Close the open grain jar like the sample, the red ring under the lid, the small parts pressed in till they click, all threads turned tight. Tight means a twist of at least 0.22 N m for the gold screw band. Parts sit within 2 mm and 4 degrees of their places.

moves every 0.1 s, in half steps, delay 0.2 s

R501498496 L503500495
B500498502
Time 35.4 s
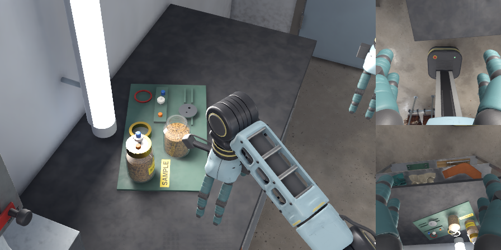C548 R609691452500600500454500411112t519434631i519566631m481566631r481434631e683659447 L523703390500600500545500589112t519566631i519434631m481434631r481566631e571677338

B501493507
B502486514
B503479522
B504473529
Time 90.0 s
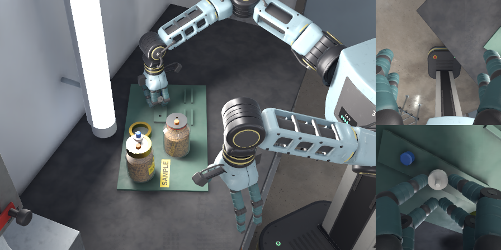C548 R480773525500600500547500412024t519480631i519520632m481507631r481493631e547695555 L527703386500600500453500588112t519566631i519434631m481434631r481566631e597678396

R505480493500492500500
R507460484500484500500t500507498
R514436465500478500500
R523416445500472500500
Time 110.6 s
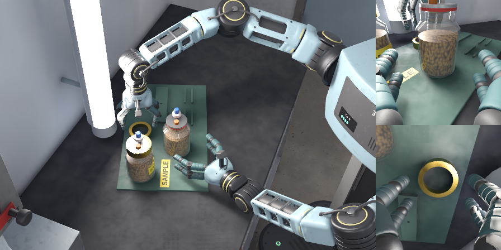C548 R469766495500600500401500487074t519455631i519545631m481545631r481455631e536696531 L510767467435510575576500565103t519560631i519440631m481440631r481560631e594723381

R504540499e495496470 L465506543
R504532501e494500475 L465506543
R504520501e495502483 L470506538498498498500
L475504531
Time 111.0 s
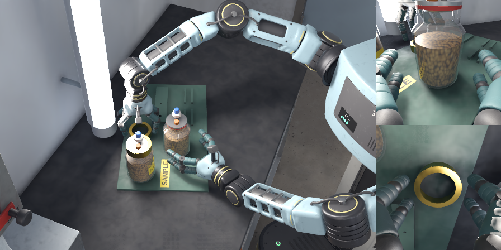C548 R469774495500600500401500487074t519455631i519545631m481545631r481455631e535695527 L504768474435510575576500565103t519560631i519440631m481440631r481560631e591725391

L487502519
L495500509500500500500
hold
hold
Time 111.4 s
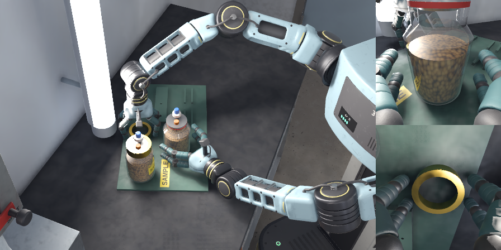C548 R469776495500600500401500487074t519455631i519545631m481545631r481455631e535694526 L500769479435511575575500566103t519560631i519440631m481440631r481560631e589725397

hold
hold
Rt500505500i500496500m500495500r500505500 Lt500495500i500504500m500504500r500496500
hold
Rt500505500i500496500m500495500 Lt500496500i500504500m500504500r500496500
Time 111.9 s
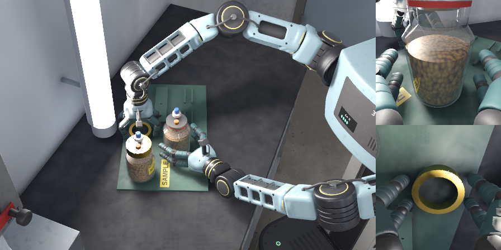C548 R469776495500600500401500487072t519456631i519545631m481544631r481455631e535694526 L500769479435511575576500565102t519559631i519441631m481441631r481559631e589726398

Rt500505500i500495500m500495500r500505500 Lt500496500i500504500m500504500r500496500
Rt500505500m500495500r500505500 Lt500496500i500504500m500504500r500496500
Rt500505500i500495500m500495500r500505500 Lt500496500i500504500m500504500r500496500
Rt500505500i500495500m500495500r500505500 Lt500496500i500504500m500504500r500496500
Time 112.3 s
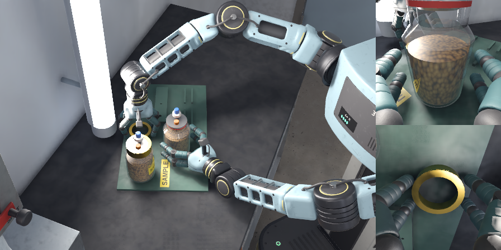C548 R469776495500600500401500487060t519463631i519539631m481538631r481461631e535694526 L500769479435511575576500565090t519552631i519446631m481446631r481554631e589726398

Rt500500501i500495500m500499500r500505500 Lt500496500i500504500m500504500r500496500
Rt500501500i500499500m500499500r500501500 Lt500496500i500504500m500504500r500496500
Rt500509498i500487498m500486498r500513498 Lt500496500i500504500m500504500r500496500
Rt500519496i500474494m500473494r500526494 Lt500496500i500504500m500504500r500496500
Rt500523494i500465490m500465490r500534490 Lt500501500i500504500m500504500r500496500
Lt500501500i500504500m500504500r500496500
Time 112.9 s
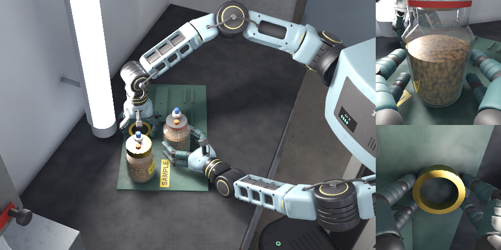C548 R469776495500600500401500487054t519466631i519536631m481536631r481465631e535694526 L500769479435511575576500565078t519547631i519452631m481452631r481548631e589726398

Ri500466490 Li500499500m500499500r500496500
Lt500496500i500505500m500505500r500495500
Lt500487500i500519499m500519499r500481499
Lt500479499i500533496m500532496r500468496
Lt500477498i500536494m500536494r500464494
R504486499500494500500
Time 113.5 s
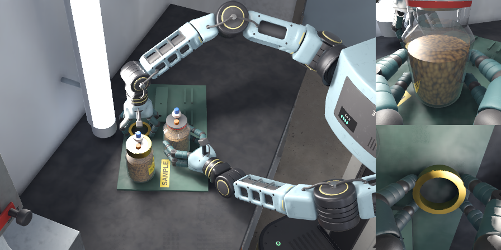C548 R469776495500600500401500487052t519467630i519536631m481535631r481466631e535694526 L500769479435511575576500565073t519545631i519456631m481456631r481544631e589726398

R504466497500488500500
R506436497500480500500
R510404496500474500500
R515378493500468500500
R519364493500464500500e517458513
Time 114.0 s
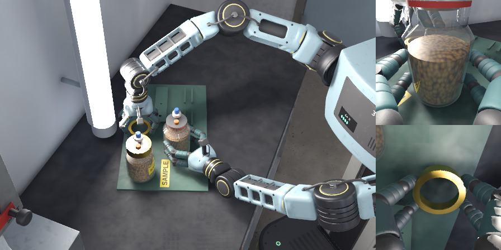C548 R469770495500600500402500479052t519467630i519536631m481535631r481466631e536691528 L500769479435511575576500565072t519544631i519456631m481456631r481543631e589726397

R525358490500462500500e517464515
R534358484500462498500e514482522
R553370477502462498500e511494530
R577392464502464500500e517490538
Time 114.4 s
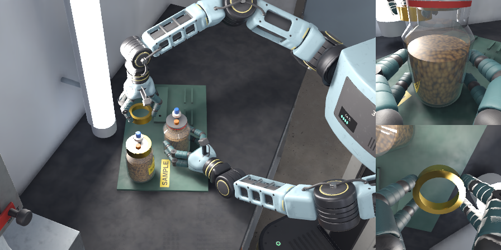C548 R472748494500600500408499460052t519467630i519536631m481535631r481466631e540684532 L500769479435511575576500565072t519544631i519456631m481456631r481543631e589726397

R598426454502468500500e521486539
R609460448500470500500
R603488451500476500500
R585504461
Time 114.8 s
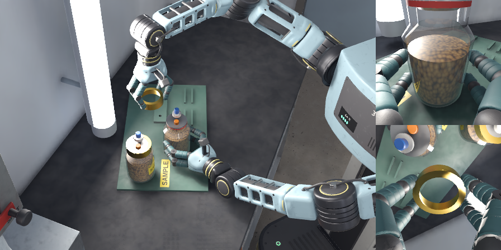C548 R484732488500600500418500443052t519467630i519536631m481535631r481466631e543682538 L500769479435511575576500565072t519544631i519456631m481456631r481543631e589726397

R560510473
hold
R517504493
hold
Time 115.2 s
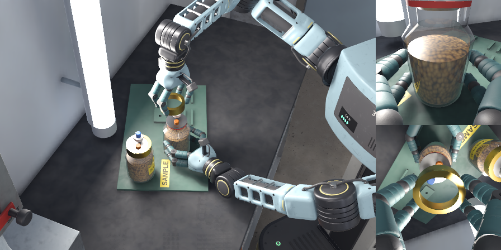C548 R497732482499600500423499436052t519467630i519536631m481535631r481466631e545681542 L500769479435511575576500565072t519544631i519456631m481456631r481543631e589726398

R506500497500500498500
hold
hold
R502506500
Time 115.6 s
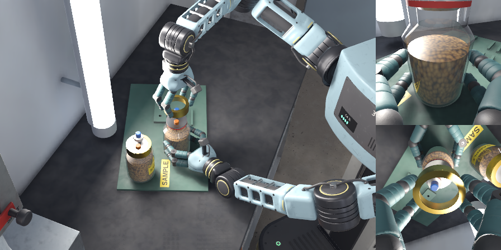C548 R498733481500600500423500436052t519467630i519536631m481535631r481466631e545681542 L500769479435511575576500565072t519544631i519456631m481456631r481543631e589726397

R502514502
R502526502
R504536499
R504542499
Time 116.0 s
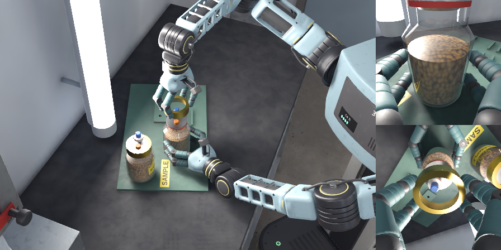C548 R498734481500600500423500436052t519467630i519536631m481535631r481466631e545682542 L500769479435511575576500565072t519544631i519456631m481456631r481543631e589726398

R504544499
R504540499
R504536499
R502528500
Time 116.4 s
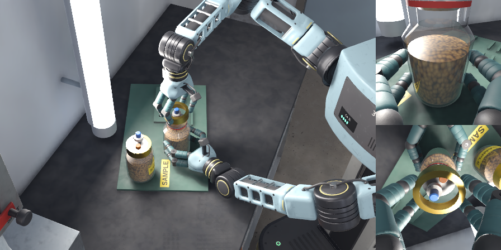C548 R498741481500600500423500436052t519467630i519536631m481535631r481466631e544684542 L500769479435511575576500565072t519544631i519456631m481456631r481543631e589726397

R502522500
R502518500
R504516499
hold
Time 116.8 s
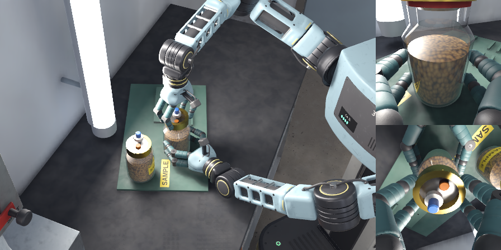C548 R498746481500600500423500436052t519467630i519536631m481535631r481466631e544685543 L500769479435511575576500565072t519544631i519456631m481456631r481543631e589726397

Ri501466490m501466489r501532489
hold
hold
R502498500500522500500
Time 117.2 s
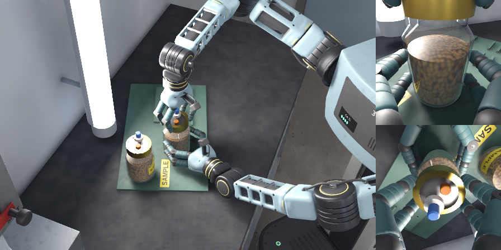C548 R498748481500600500423500436052t519467630i519536631m481535631r481466631e544685543 L500769479435511575576500565072t519544631i519456631m481456631r481543631e589726397

R502498500500546500500
R502498498500578500500e497500494
R504498497500602500500
R502498498500616500500
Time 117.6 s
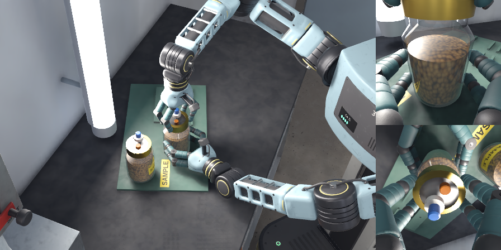C548 R498748481500600500414500448052t519467630i519536631m481535631r481467631e544685543 L500769479435511575576500565072t519544631i519456631m481456631r481543631e589726398

R504500497500624500500
R502498498500626500500
R502498498500626500500
R502498498500626500500
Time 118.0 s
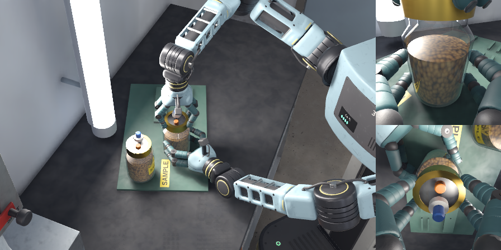C548 R498748481500600500401500510052t519467630i519535631m481535631r481466631e544683541 L500769479435511575576500565072t519544631i519456631m481456631r481543631e589725398

R502498498498626500500e503488491
R502498498500626500500
R502498498500626500500
R502498498500626500500
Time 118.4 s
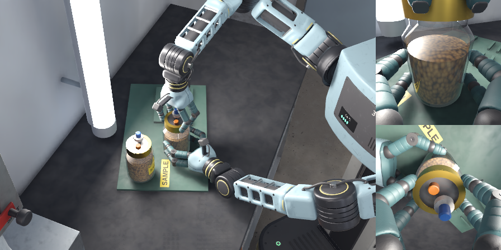C548 R498748481500600500432500573052t519467630i519535631m481535631r481466631e545680540 L500769479435511575576500565072t519544631i519456631m481456631r481543631e589726398

R500498500500626502500i501466490m501466489r501532490e505488491
R500498500500626502500i501466490m501466489r501532490
R500498500500626502500i501466490m501466489r501532490
R502498500500626502500i501466490m501466489r501532490
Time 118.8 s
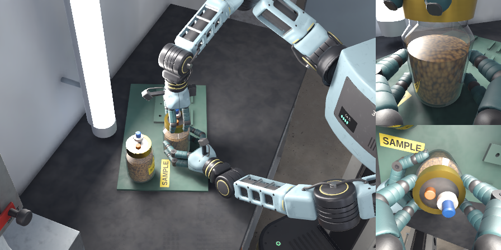C548 R498748481501600500496500600052t519467630i519536631m481535631r481466631e546677538 L500769479435511575576500565072t519544631i519456631m481456631r481543631e589726398

R500498500500626500500i501466490m501466489r501532490e499496496
R502498500500626500500i501466490m501466489r501532490
R502498500500626502500i501466490m501466489r501532490e494508503
R502498500500626502500i501466490m501466489r501532490
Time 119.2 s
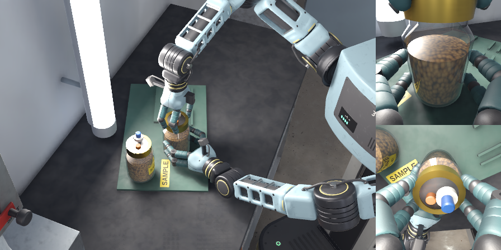C548 R497748481501600500563500578052t519467630i519536631m481535631r481467631e547675537 L500769479435511575576500565072t519544631i519456631m481456631r481543631e589725398

R502498500500626502500i501466490m501466489r501532490e500502498
R502498502500626500500i501466490m501466489r501532490e498504498
R502498502500626500500i501466490m501466489r501532490
R502498502500626500500i501466490m501466489r501532490e496506501
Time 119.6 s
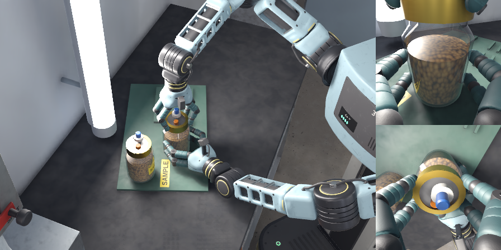C548 R497748481500600500598500517052t519467630i519536631m481535631r481467631e547675538 L500769479435511575576500565072t519544631i519456631m481456631r481543631e589726398

R504498499500626502500i501466490m501466489r501532490
R504498499502626500500i501466490m501466489r501532490e497500496
R504498499502626500500i502466490m501466489r502532490e495504497
R504498499502626500500t499521495i502466490m502466489r502532490
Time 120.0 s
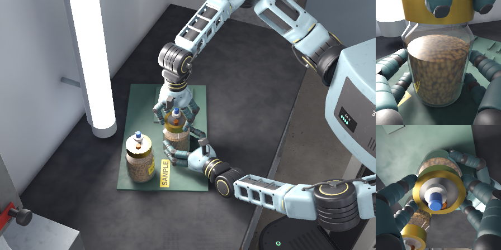C548 R497749481500600499586500449052t519467630i519536631m481535631r481467631e547675538 L500769479435511575576500565072t519544631i519456631m481456631r481543631e589726398

R504498501500626500500i502466490m502466489r502532490e496506501
R504498499500626500500i502466490m502466489r502532490e498502498
R504498499500622500500i502466490m502466489r502532490
R504498499500602500500i502466490m502466489r502532490
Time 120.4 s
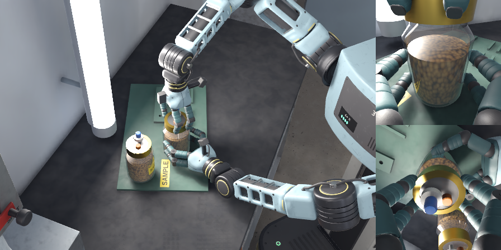C548 R497749482500600500539500408052t519467630i519536631m481535631r481467631e547675538 L500769479435511575576500565072t519544631i519456631m481456631r481543631e589725398

R504498499500576500500i502466490m502466489r502532490
R504498499500546500500i502466490m502466489r502532490
Ri502466490m502466489r502532490
Ri502466490m502466489r502532490
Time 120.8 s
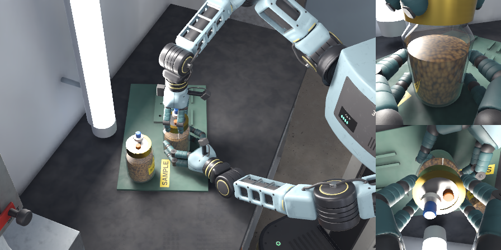C548 R498749482500600500477500403052t519467630i519535631m481535631r481466631e548673537 L500769479435511575576500565072t519544631i519456631m481456631r481543631e589725398

Ri502466490m502466489r502532490
Ri502466490m502466489r502532490
Ri502466490m502466489r502532490
Rt500511499i501482497m501482497r501517497
Rt499500500i500499500m500501500r500501500
Rt500498500i500502500m500502500r500498500
Rt500496500i500504500m500504500r500496500
Rt500492500i500508500m500507500r500492500
